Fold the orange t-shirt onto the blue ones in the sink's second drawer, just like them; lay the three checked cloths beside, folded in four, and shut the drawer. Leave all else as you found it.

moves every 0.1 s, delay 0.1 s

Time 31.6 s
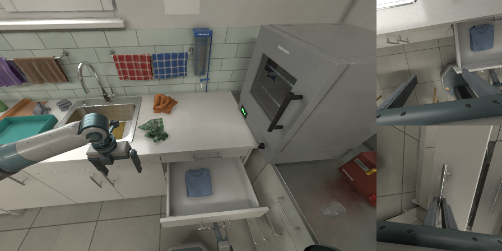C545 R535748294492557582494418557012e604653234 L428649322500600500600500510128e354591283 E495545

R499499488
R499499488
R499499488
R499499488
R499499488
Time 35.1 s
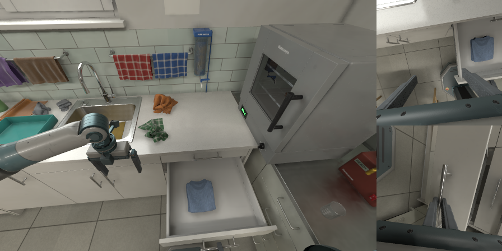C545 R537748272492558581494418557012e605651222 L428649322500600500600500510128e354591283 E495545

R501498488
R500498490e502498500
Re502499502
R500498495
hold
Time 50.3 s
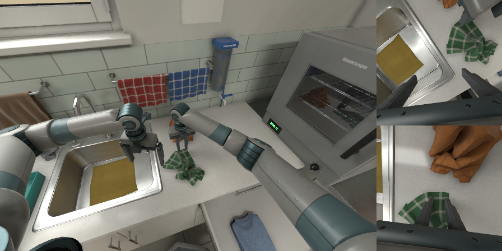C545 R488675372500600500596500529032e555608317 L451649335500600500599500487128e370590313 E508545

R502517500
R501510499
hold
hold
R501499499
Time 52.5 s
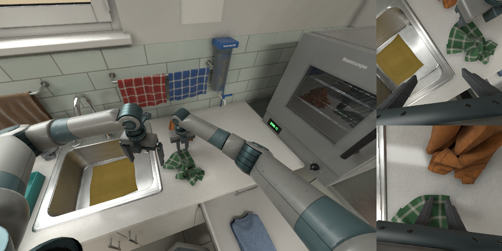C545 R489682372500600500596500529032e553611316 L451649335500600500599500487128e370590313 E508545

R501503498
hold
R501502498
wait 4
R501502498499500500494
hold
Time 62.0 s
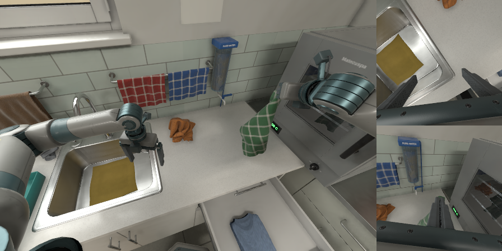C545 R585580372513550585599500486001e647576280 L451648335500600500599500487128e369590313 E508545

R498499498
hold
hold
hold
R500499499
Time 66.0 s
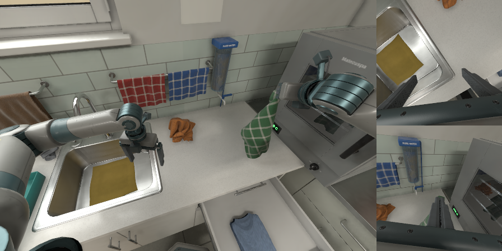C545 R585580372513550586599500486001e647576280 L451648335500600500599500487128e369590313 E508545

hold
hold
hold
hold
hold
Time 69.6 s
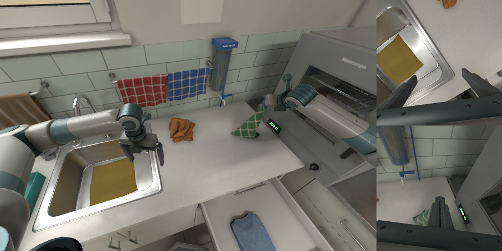C545 R596622405503567574600500495001e640589284 L451649335500600500599500487128e369591313 E508545

R508537468492500500500
R507537467491500500500
R508536467491500500500
R508535467491500501500
R509535466491500501500e509501484
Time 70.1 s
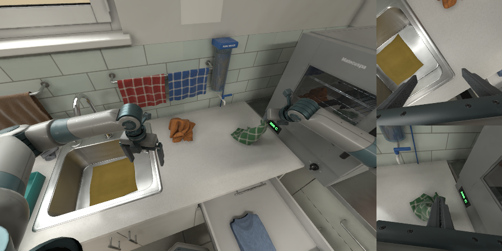C545 R600637393503575566600500495001e644592277 L451649335500600500599500487128e369591313 E508545

R509535465491500501500
R509534465491500500500
R509535464491500500500
R508534465491500501500
R509534465491500501500
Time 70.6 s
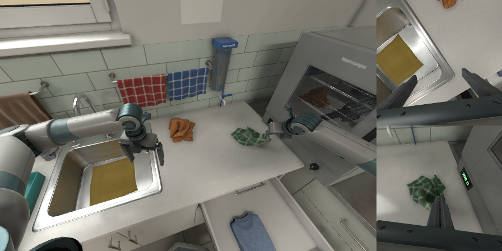C545 R603651380502583556600500495001e648593270 L451649335500600500599500487128e369590313 E508545

R509534465491500501500
R509533465491500500500
R509534464491500500500
R508533464491500500500
R508534464491500501500
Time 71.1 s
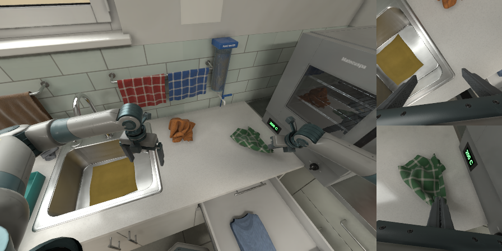C545 R607664367502589546600500495001e650594263 L451649335500600500599500487128e369590313 E508545

R509532466491500501500
R508528470492500501500
R506522476494500500500
R503514484496500500500
hold
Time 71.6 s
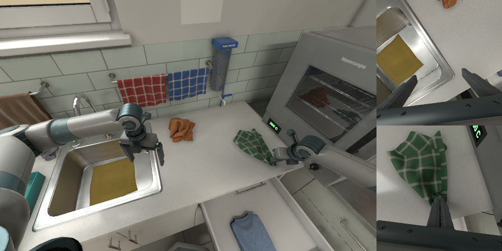C545 R610676355501593536600501495001e652595258 L451649335500600500599500487128e369591314 E508545

hold
hold
hold
hold
R500499499500500500514
hold
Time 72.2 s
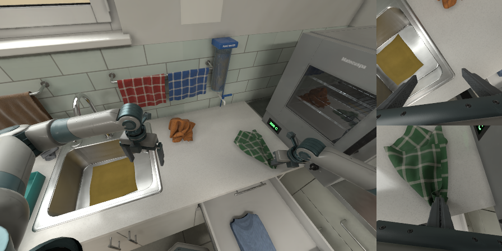C545 R611679352501594534600501495001e652596257 L451649335500600500599500487128e369591314 E508545

hold
hold
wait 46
R499498499500500500521
R499495499
R498489500500500500509
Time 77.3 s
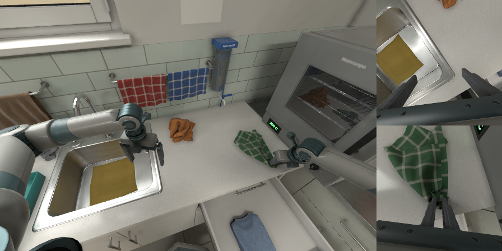C545 R611679352501594534600501495030e652596257 L451649335500600500599500487128e369591314 E508545

R497477501
R497467501
R497465501e504485505
R497470500
R497480500
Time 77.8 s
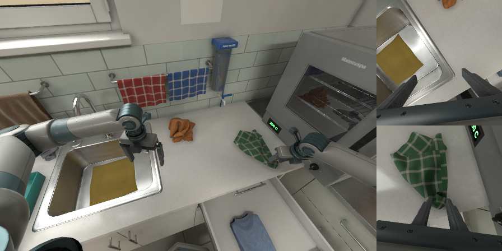C545 R610671353501594534600501495039e653593258 L451649335500600500599500487128e369591313 E508545

R498489500
hold
hold
hold
R491497502501499500500
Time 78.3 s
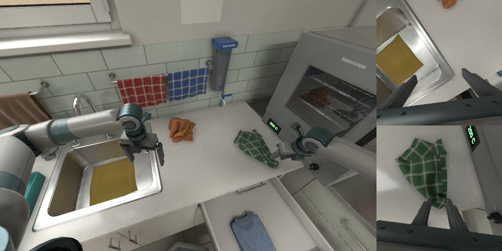C545 R610666353501594534600501495039e654590258 L451649335500600500599500487128e369591313 E508545

R481495506501498500503
R466492511502496500500
R454489516502495500500
R447487519503493499500
R443486520503493499500
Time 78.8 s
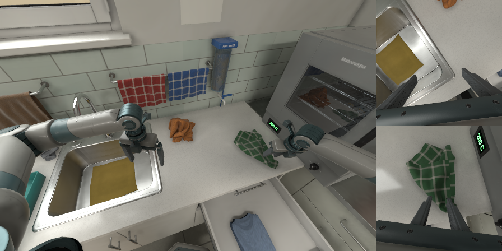C545 R599663357499593535600501499042e651592263 L451649335500600500599500487128e369591314 E508545

R443487520503493500500
R443487520503493500500e474509539
R443486520503493500500
R443486520503493500500
R443486520502492500500
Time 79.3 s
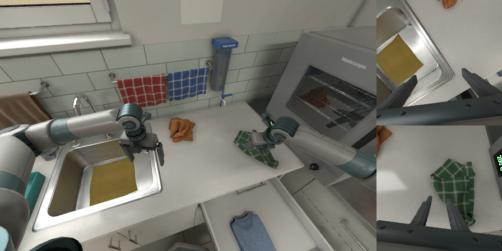C545 R580659364497592538600500508042e641597277 L451649335500600500599500487128e369591313 E508545

R443487520502492500500
R443488521503493500500
R443489522503493500500
R444492523503494501500e461504536
R445494524502494501500e460502536
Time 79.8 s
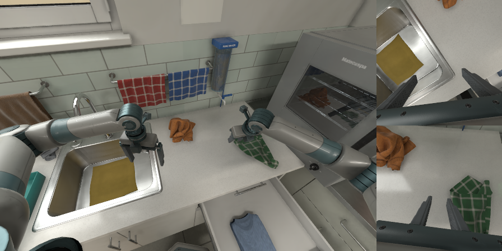C545 R555654373492591541598500519042e628600292 L451649335500600500599500487128e369591313 E508545

R445497525502495501500
R445499526502495500500
R446500527502495500500
R446500527502495500500
R446501527502495501500
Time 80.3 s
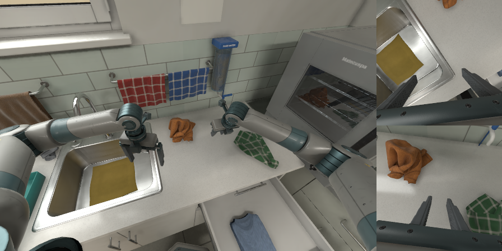C545 R533654384489590542597500526042e612601305 L451648335500600500599500487128e370590313 E508545

R446501527502495501500
R446501527502495501500e450497524
R446501527502495501500
R446501527502495501500
R448501526502495500500
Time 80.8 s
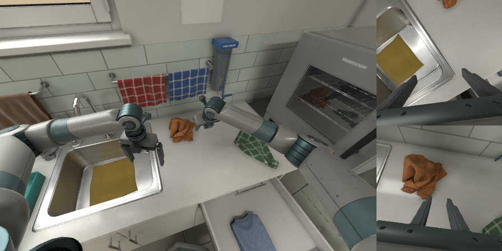C545 R514655394486589543595500532042e592601315 L451649335500600500599500487128e370590313 E508545

R455500523502496500500
R465499518502497500500
R478499510
hold
hold
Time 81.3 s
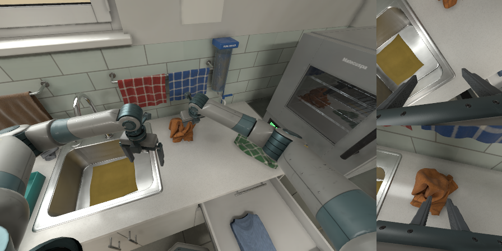C545 R497655402483589543593499537042e576600320 L451649334500600500599500487128e370591313 E508545

hold
R501499499
hold
L501499500500500500495
L502501505502502499500
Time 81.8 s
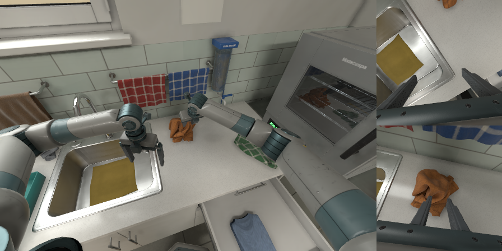C545 R496655403483588544593499537042e574600320 L451649335500600500599500487126e370591313 E508545

L505503512504505498489
L507506521507509496500
L510509529510512495490
L511511535512514494500
L512511538513515494489
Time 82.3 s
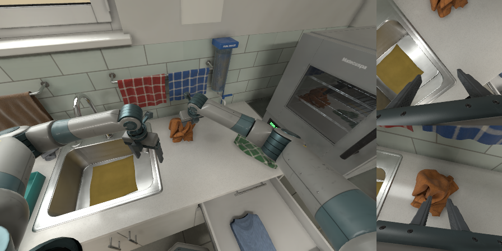C545 R496655403483588544593499537042e574600320 L453651342505600507597497478102e370591313 E508545

L512511539513516493500
L512510538513516493490
L512510538513516493500
L513510538514515493489
L513510538514515493500
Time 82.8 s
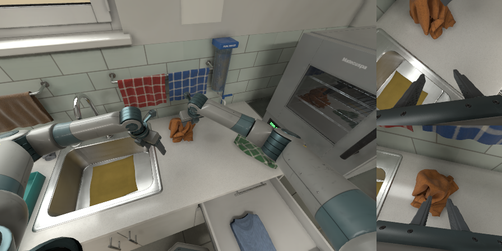C545 R496655403483588544593499537042e574600320 L458656357517596521590494456070e368593310 E508545

L513510537514515493490
L513510537513515493500
L513510537513516493489
L513510537513516493500e502504500
L513509536513515494495
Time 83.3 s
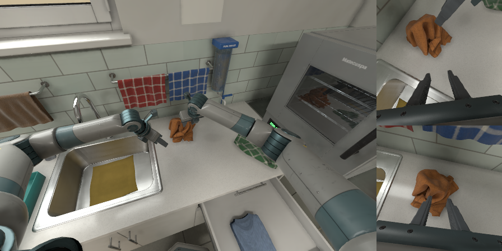C545 R496655403483588544593499537042e574600320 L462660373531589532578495437049e368596308 E508545

L511507531512513494500
L510505524509510495500
L506503514506506497500
hold
hold
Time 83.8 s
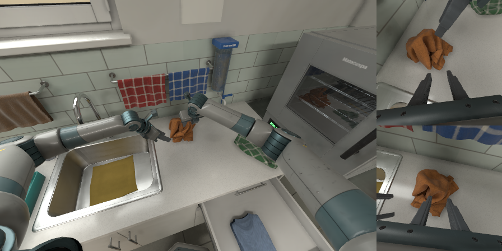C545 R496655403483588544593499537042e574600320 L466663383542583538568499426044e369597308 E508545

L501499500
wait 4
L502498498
hold
hold
hold
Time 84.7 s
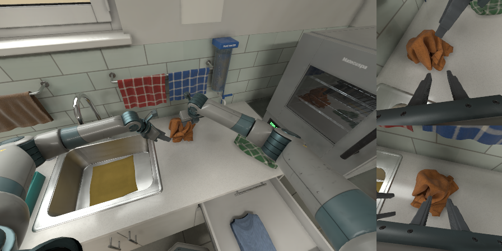C545 R496655403483588544593499537042e574600320 L466663384542582538567500426044e369598308 E508545

R500500497499503501500 L498497495
R500501496498507503497 L494496491501500499500
R499502494496512504500 L489493485
R499503493495516506497 L484492481502500498500
R498503492494519506500e488504500 L482490477
R499504491494521507497e488505500 L480490476502501498500
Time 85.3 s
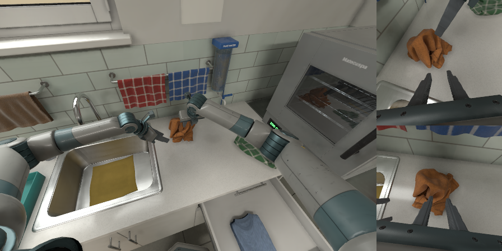C545 R495656402484589542596504527036e573601320 L463662380543581539567500426044e365596305 E508545

R498504491494522507500 L481489476502501498500
R499505491494522507500 L480490476
R498504491493521507500 L481490475502500498500
R498504491493521507495 L481489476502500498500
R498504491493521507500 L481490475502500498500
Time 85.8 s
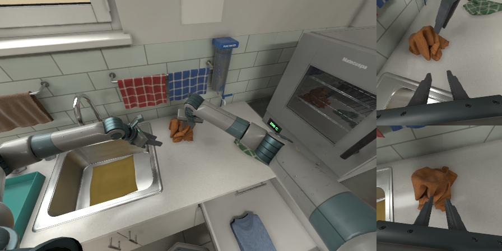C545 R495658399488591538599514497033e569604319 L455658371545579541567500426044e356592296 E508545

R498505491494521506500 L481489476
R497505491494521506500 L483491477501500498500
R496505491494522506500 L485492479501500498500
R494506491494522506500 L488493482502500498500
R494507491495522506497 L491494484502501498500
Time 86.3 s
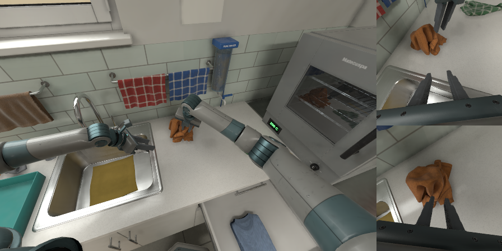C545 R493660396490594533592521468028e564607318 L448655363547577543567500426044e348586286 E508545

R492508492495522505500e483505497 L493495486
R492507492495522505500e482504498 L494496487501500498500
R492507492495522505500e481503498 L495496487501500498500
R491507491495522505500e480505497 L495496487502500498500
R491508491495522505500e480505497 L495496487
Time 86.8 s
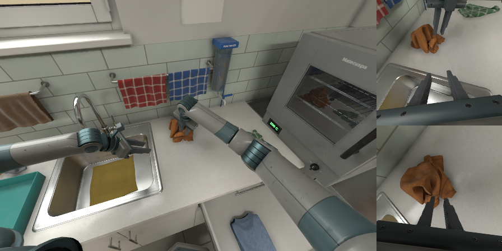C545 R490663394492595529578524443025e558610317 L445653358549575544567500426044e344582280 E508545

R491508491495522505500 L495497487502500498500
R490507492495522505500 L495497488
R491507492495522505500 L495496488502500498500
R491507492495522505500 L496496488
R492508491495522505500 L495496488501500498500
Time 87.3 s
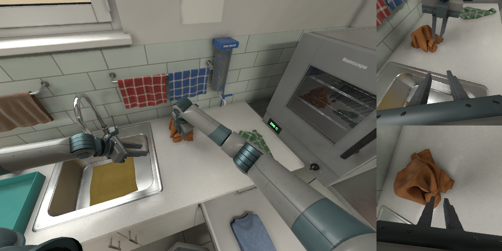C545 R486667391494597524553523418025e551612315 L442652353551572546567500426044e341579275 E508545

R492506493496519504500 L496496489501500498500
R494504494497515503500 L497497491
R496502496498509502500
hold
R500500498500502501500
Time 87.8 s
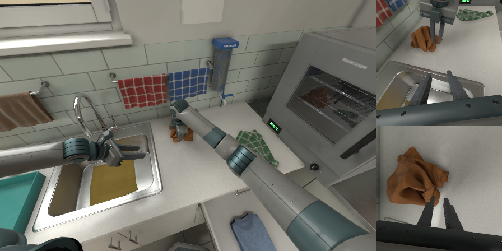C545 R483670388494598520532521407025e546614314 L441651350553571547567500426044e339576271 E508545

hold
hold
hold
hold
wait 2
R502499499
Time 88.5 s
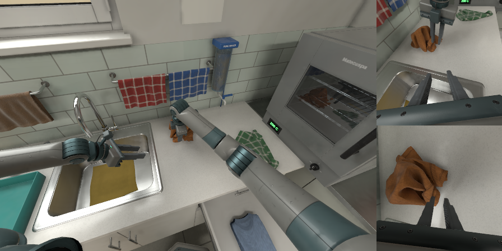C545 R483670388493598520529521406025e546614313 L440651349553571547567500426044e339576271 E508545

hold
hold
hold
R501502499
R501506500
R500512502
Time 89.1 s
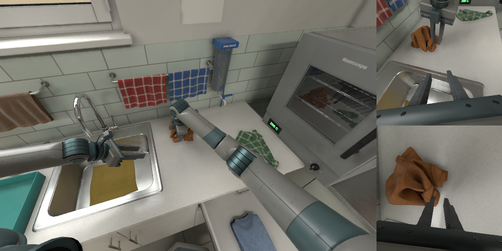C545 R483671388493598520529521406025e546614313 L440651349553571547567500426044e339576271 E508545

R500516504
R500518505
R500519505
R500517504501500499500
R500513503
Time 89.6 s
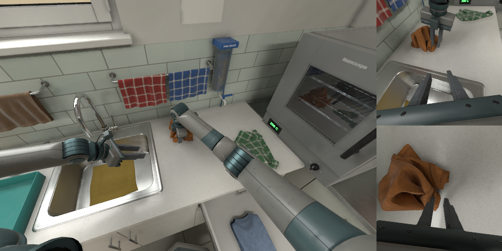C545 R483677390494598519529520406025e544615313 L440651349553571547567500426044e339576271 E508545

R500508501
hold
hold
hold
hold
hold
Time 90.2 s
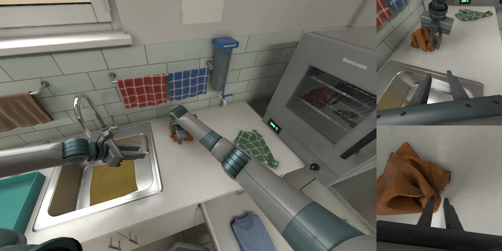C545 R482681391494598520529521407025e542615312 L440651349553571547567500426044e339576271 E508545

hold
R501499499
R501500499
R501501499
R501501499
R501502499
hold
R501501499
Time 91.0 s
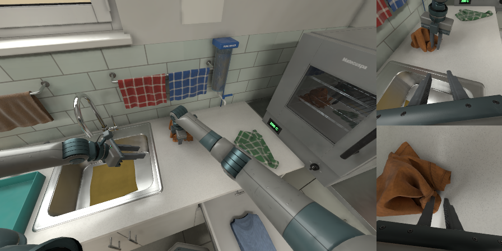C545 R482681391494598520529521407025e542615312 L440651349553571547567500426044e339576271 E508545

hold
hold
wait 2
R501501499500500500497
R502501498
R502501497500500501496
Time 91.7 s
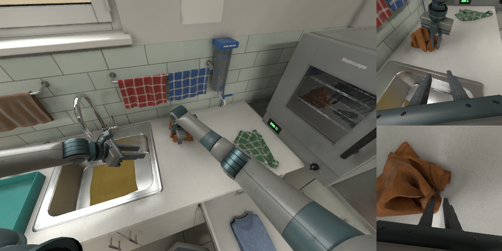C545 R482681392494598520529521407022e541615313 L440651350553571547567500426044e339576272 E508545

R502501496
R502501495500500500494
R502502494
R502501494500500500497
R502502494
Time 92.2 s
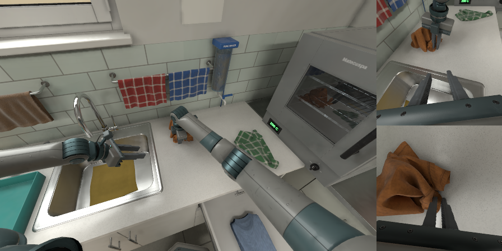C545 R483682391494598520529521407008e542615312 L440651349553571547567500426044e339576271 E508545

R502502494500500500497
R502502494
R502502494
R502502494
R502502495
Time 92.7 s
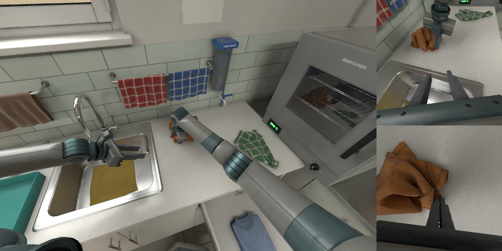C545 R483682390494598521529521407003e544617311 L440651349553571547567500426044e339576271 E508545

hold
hold
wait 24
R502495496
R502487496
R503474495500499500500
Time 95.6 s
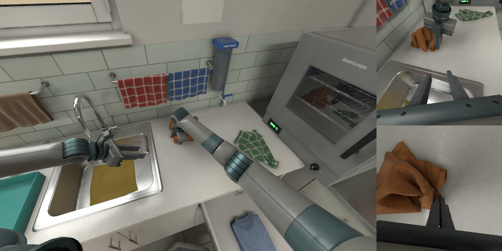C545 R484681388494598520529521407003e544618311 L440651349553571547567500426044e339576271 E508545

R504463495501497500500
R505457494503492499500
R505455494506486499500
R506456494507481498500e524492507 L501499498
R507457494508479498500e526491508
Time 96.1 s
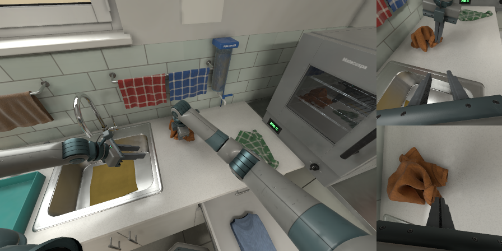C545 R485667387493597524538525411003e549617312 L440651349553571547567500425044e339576271 E508545

R507457494508478498500e526489508
R507456494508478498500e525488508
R507457494508478498500e524487508
R507457494508478497500e524486507
R507458494508478498500e523485508
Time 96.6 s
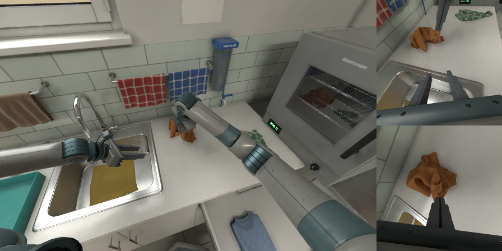C545 R487650385487594532563532429003e560613315 L440651349553571547567500425044e339576271 E508545

R507459494509478497500e523484507
R507461494509479497500
R508464495510480495500
R508467495511480494500
R508469496512481493500
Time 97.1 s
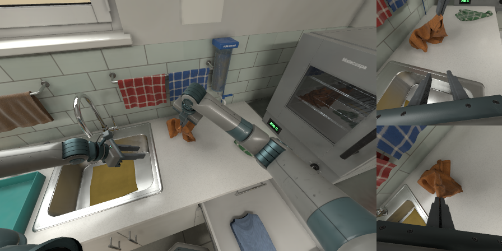C545 R490635383482590539582536455003e570608317 L440651349553571547567500425044e339576271 E508545

R508471496512481493500
R508473496512482492500
R509473496512482492500
R509474496512482492500
R508473496512481492500
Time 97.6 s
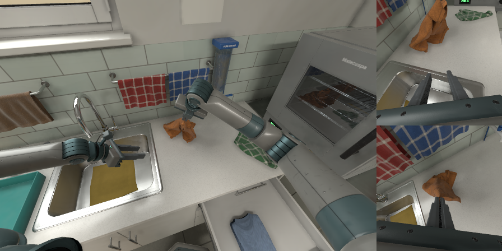C545 R493625382479585549593532483003e578602319 L440651349553571547567500425044e339576271 E508545

R508473496512481493500
R508473496513481493500e522481502
R508473496513482493500
R508474496513482492500
R508474496512482493500
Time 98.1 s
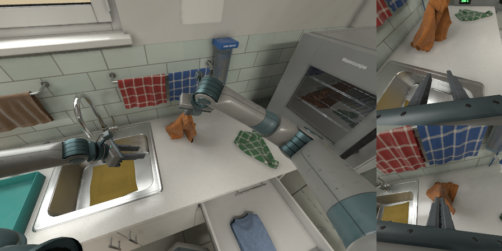C545 R495614381474578557597523513003e587596320 L440651349553571547567500425044e339576271 E508545

R505481497509487495500
hold
R502495498
hold
hold
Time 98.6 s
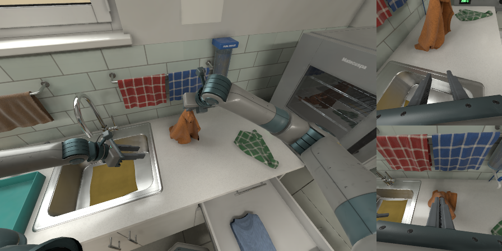C545 R497609381470574561595516528003e592592319 L440651349553571547567500426044e339576271 E508545

hold
hold
R501498498501499499500
R503491498504494497500
R505483497508489495500
R506477496511484494500
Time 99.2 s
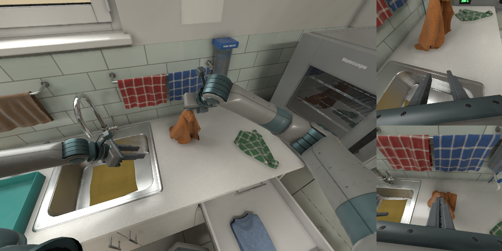C545 R497608381470573561594513531003e593591319 L440651349553571547567500426044e339576271 E508545

R507474495512482493500
R508473495512482492500
R507474495513482492500
R507475495513483491500
R508475495514485490500
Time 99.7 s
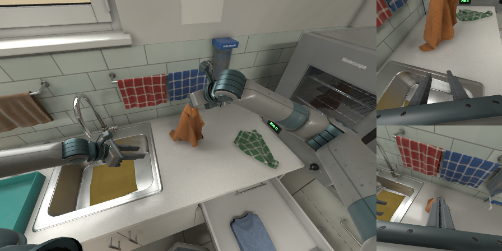C545 R499598380462566565585497553003e601585318 L440651349553571547567500425044e339576271 E508545

R509476495515486489500
R509476495516487488500
R509477495516487488500
R509476495516487488500
R509476495516487487500
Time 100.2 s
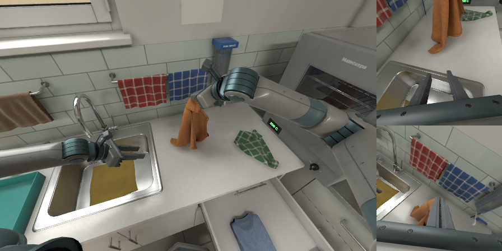C545 R502590378459559569573475564003e608579316 L440651349553571547567500426044e339576271 E508545

R509477495515487487500e517479494
R509477495516488487500e518480493
R508477495516488488500
R508477495516488488500
R508477494515487488500
